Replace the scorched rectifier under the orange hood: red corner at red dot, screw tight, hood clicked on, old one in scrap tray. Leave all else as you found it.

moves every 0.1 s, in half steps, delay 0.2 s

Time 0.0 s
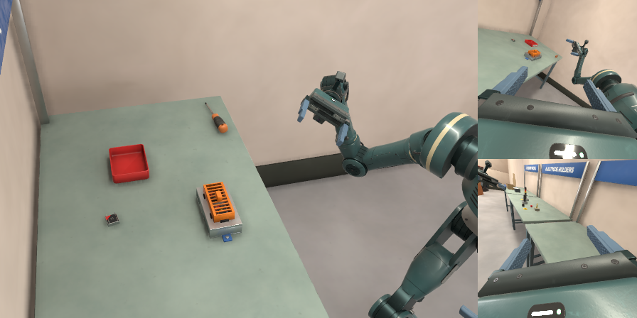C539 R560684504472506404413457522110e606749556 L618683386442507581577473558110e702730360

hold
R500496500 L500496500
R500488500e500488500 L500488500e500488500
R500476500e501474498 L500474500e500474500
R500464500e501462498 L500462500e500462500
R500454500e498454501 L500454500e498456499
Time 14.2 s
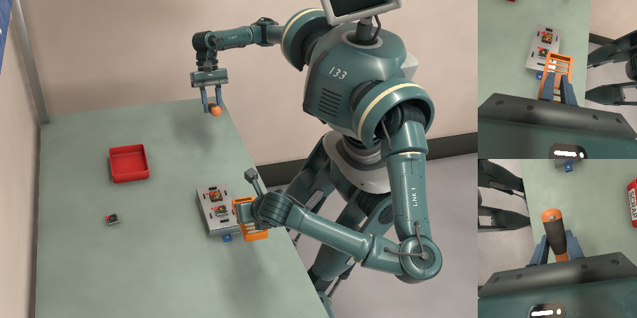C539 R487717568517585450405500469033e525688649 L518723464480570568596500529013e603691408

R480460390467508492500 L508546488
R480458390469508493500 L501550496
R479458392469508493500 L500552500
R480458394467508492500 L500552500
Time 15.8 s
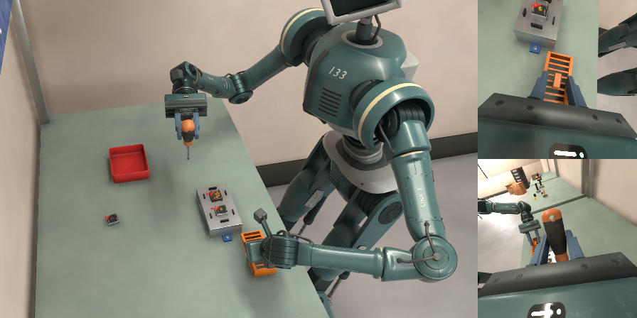C539 R475689499514528405401500485033e506714602 L522745459480570568596500528036e607696411

L501488498
L502476494
L500462492499502502500
L493448494499504504500
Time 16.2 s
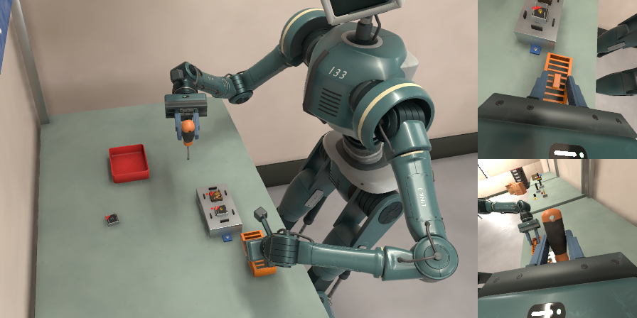C539 R475689499514528405401500485033e506714602 L522742459480570568596500528036e607695410

L483440501502508507500
L471438508502514513500
L460442517503520518500
L451444525504524522520
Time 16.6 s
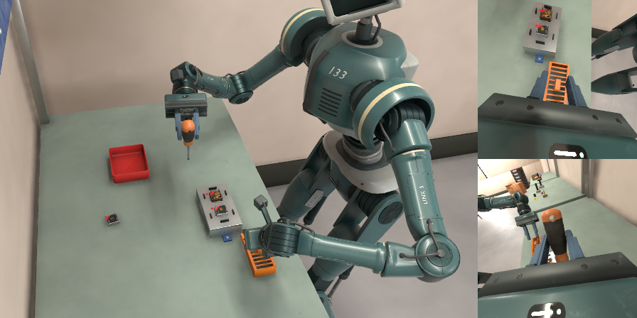C539 R475689499514528405401500485033e506714602 L518730459480569570597506523036e604693409

L448446529504526524500
L450446529502526523500
L452448530500526523500
L454448528498526522500
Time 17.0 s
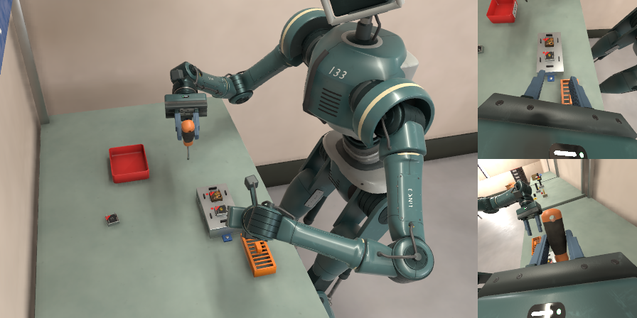C539 R475689499514528405401500485033e506714602 L506717465483564575597524502056e590697411

L456450529498526522500
L460450530498528522500
L462452531496528522500
L463452529494526521500
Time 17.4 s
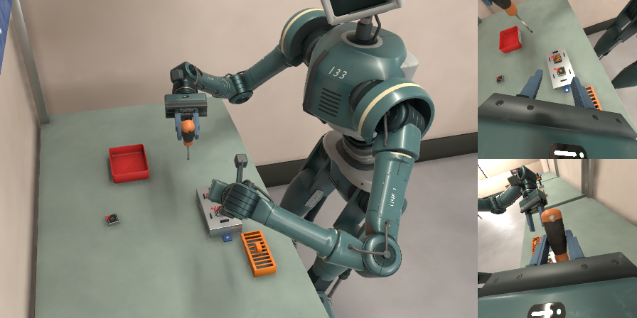C539 R475689499514528405401500485033e506714602 L498707471487564576591537484056e575697415

L467454528494526521500
L469452527492526521500
L471452527490526520500
L471454527490526520500
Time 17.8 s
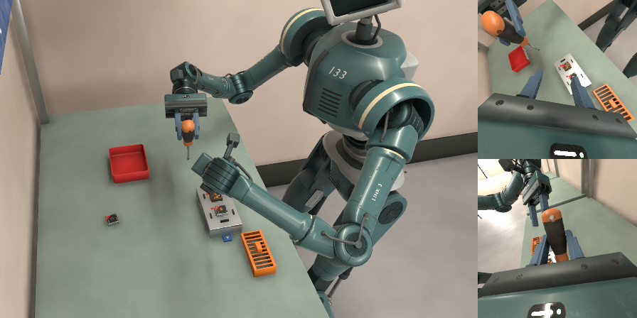C539 R475689499514528405401500485033e506714602 L490697476493566575579549464056e561693419

L474454526488526521500
L476454524488526521500
L479454523486526519500
L481456522484526518500
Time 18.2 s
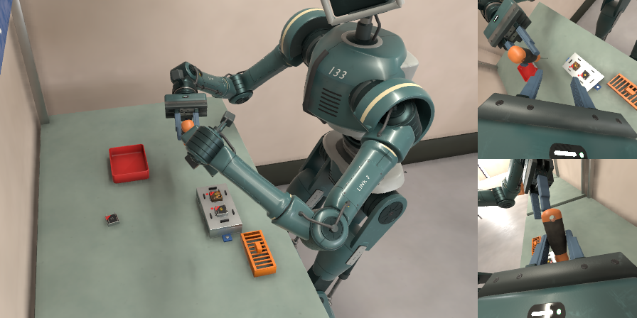C539 R475689499514528405401500485033e506714602 L485687482496572569562556445056e548686423

L481454522484524520500e460446517
L484454520484524518500e468436510
L485454516482524518500e473430509
L485454515480522519500e476428510
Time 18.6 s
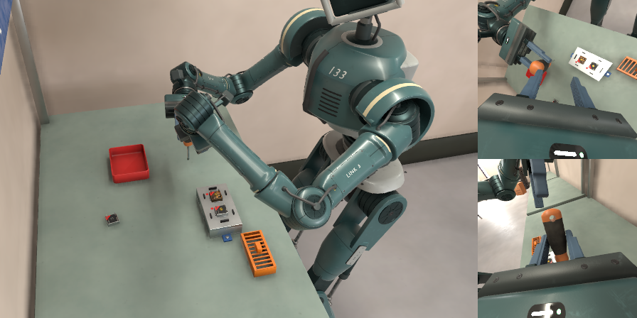C539 R475689499514528405401500485033e506714602 L481677486498580560542555428056e540674427

L488454513480520519500e480428511
L490460514480520517500e484432512
Re498500499 L490470512482518513500e488440511
L492486514487512511500e490458512
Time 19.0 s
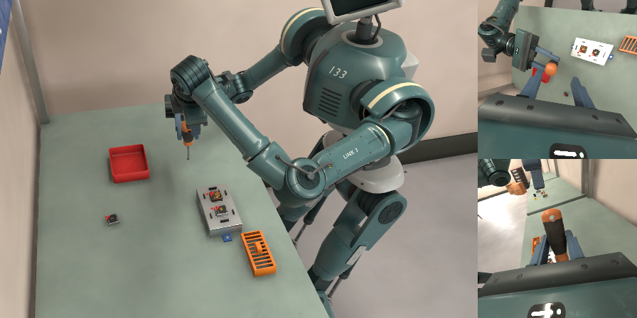C539 R475689499514528405401500485033e506714602 L478667489496588548523548415056e535659429

L493506517491508508500e496486507
L496520515494506505500
L498528514
L499524512
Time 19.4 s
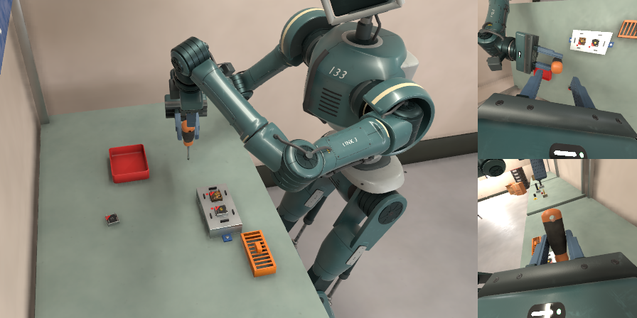C539 R475689499515528405401500485033e506714602 L476668492494591541514541410056e534654431

L500516508
L499508504
hold
hold
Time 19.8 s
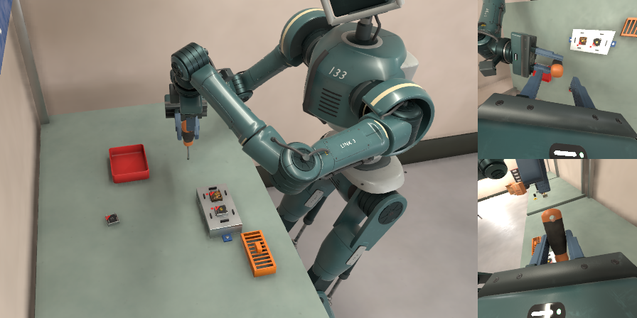C539 R475689499514528405401500485033e506714602 L476671494494591541513541410056e533656432

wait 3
L499504502500498500500
L498512506
L495524509499496498500
L494532515499494496500
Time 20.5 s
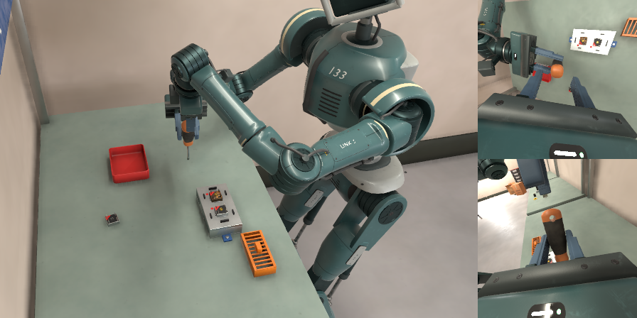C539 R475689499514528405401500485033e506714602 L476673495494591541514541410056e533657432

L493538519501494496500
L494540519501496496500
L496544520
L496544520500498500500
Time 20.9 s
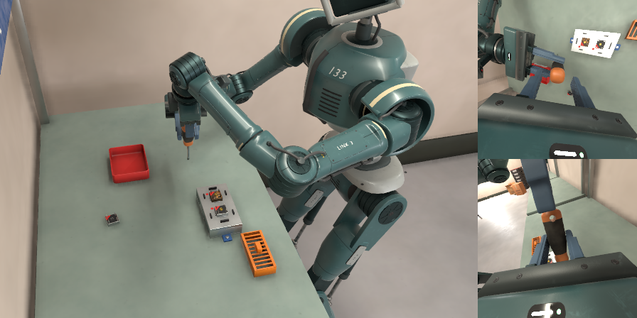C539 R475689499514528405401500485033e506714602 L474680498495591541519541411056e532660433

L498544520
L499538518
L498530514
L500518508
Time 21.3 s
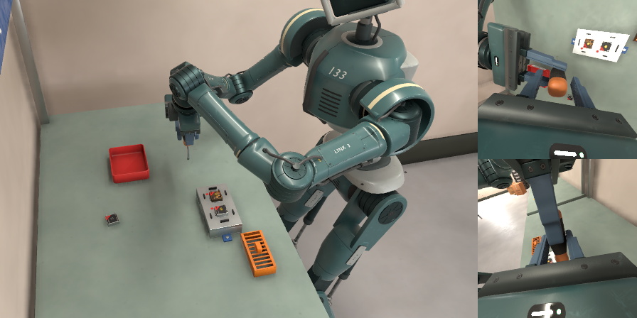C539 R475689499514528405401500485033e506714602 L474690502495591541520541411056e532665435

L499508502
L500502500
hold
L500500500500500500460
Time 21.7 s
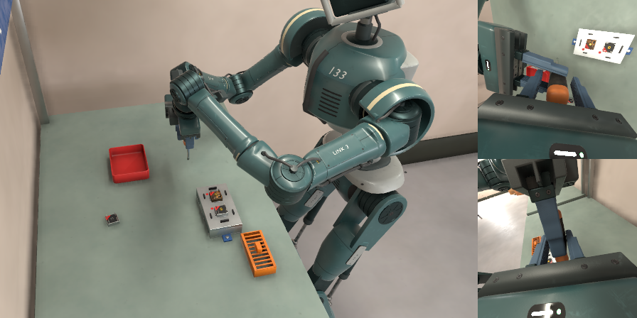C539 R475689499514528405401500485033e506714602 L474692503495591541520541411056e532666435

L500500500500500500460
L500500500500500500460
L500500500500500500460
L500500500500500500467
hold
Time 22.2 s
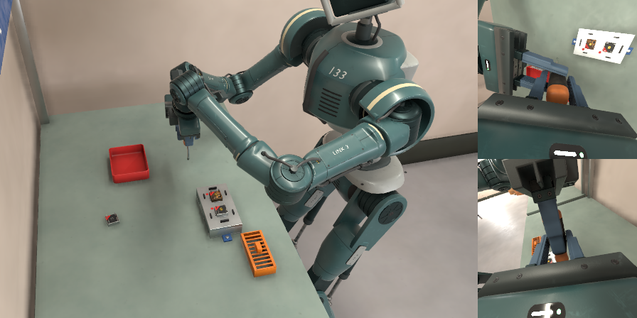C539 R475689499514528405401500485033e506714602 L474692503495591541520541411030e532666435

R500500500500500500530
hold
hold
hold
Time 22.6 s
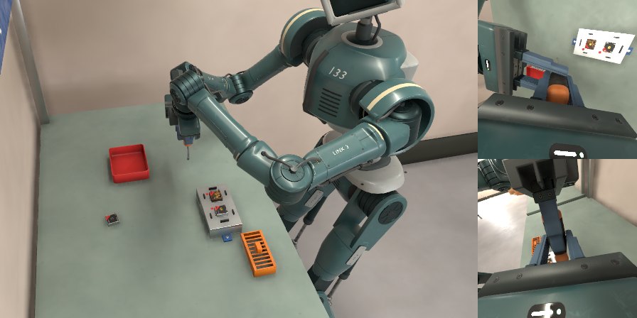C539 R475689499514528405401500485041e506714602 L474692503495591541520541411029e532666435

hold
hold
hold
hold
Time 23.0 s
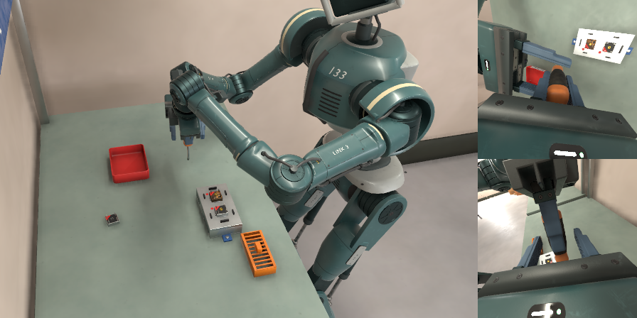C539 R475689499514528405401500485063e506714602 L474692503495591541520541411029e532666435

R498492522
R493486546
R490480572
R490476585
R490476576 L504500501498502499500
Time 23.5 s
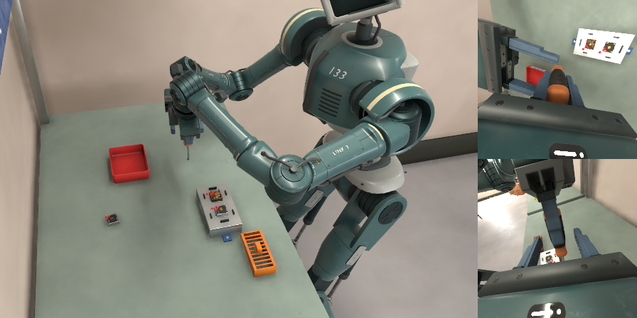C539 R474686508514528405401500485063e507712608 L474692503495591541520541411029e532666435

R494484557500500500478e512494531 L509500505494506500500
R499502531 L519500507489512503500
R504522514502498501500 L526500510484518506500
R512546508506496502500 L533502509479524507500
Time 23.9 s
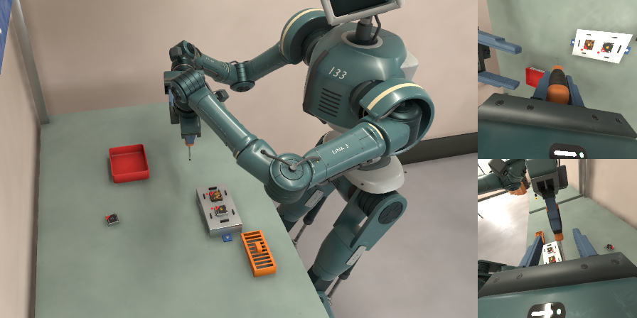C539 R472684520514528405401500485050e510711616 L476693504496593537515537408029e531665436

R518566509510494501500 L535504508477526506500
R523584513512492501500 L539508503476526504500
R525596514514492502500 L540510497474524503500
R527600516514492502500 L540514491475524501500
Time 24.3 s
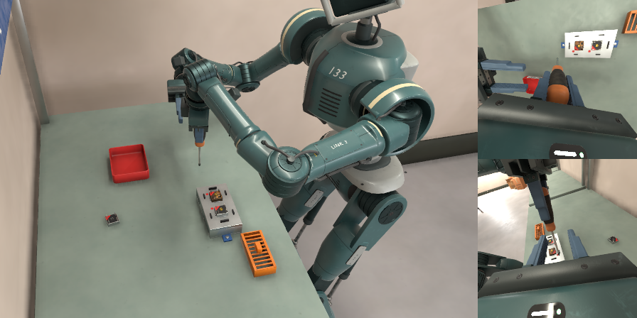C539 R476697523518534408402500481041e515713619 L483694506498598521496521402029e530662437

R527600516513492504500 L537516486475522499500e501480498
R527600516515492504500 L529522486480518498500e501472496
R525594515514492502500 L522526488485512500500e502482494
R521578512512492501500 L512528493492506500500
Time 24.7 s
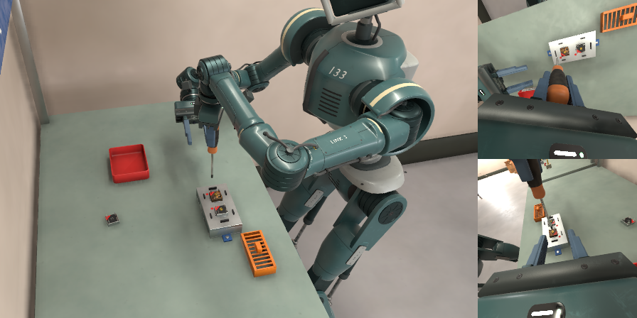C539 R482721526522545413403499475041e522715623 L491698503500600503480503402029e529658438

R516560509510494501500 L505526497
R510536507 L502518501
R505518504 L500510500500500500500
R502506501502500501500
